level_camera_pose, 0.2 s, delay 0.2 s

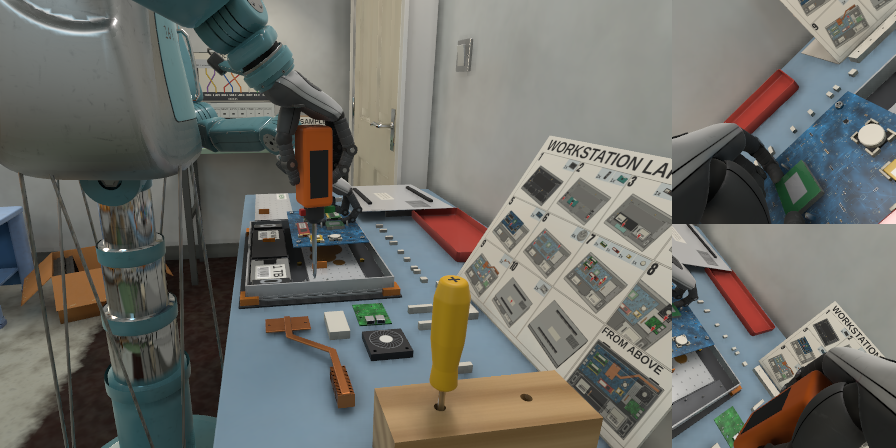R -29 120 616, 2 100 0, 91 -2 41, 36, tips 15 19 124, 20 70 125, 4 70 125. L -3 294 921, 0 100 0, -99 0 -16, 20, tips 17 -22 108, 18 -69 108, 6 -45 62. Base. Camera 348, 0 30 95, 100 0 0
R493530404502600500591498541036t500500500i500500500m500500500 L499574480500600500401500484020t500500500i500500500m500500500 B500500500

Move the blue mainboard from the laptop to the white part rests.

R493530404502600500591498541021t502529492i499480494m500490496 L499573486500600500401500484005t501482493i503517491
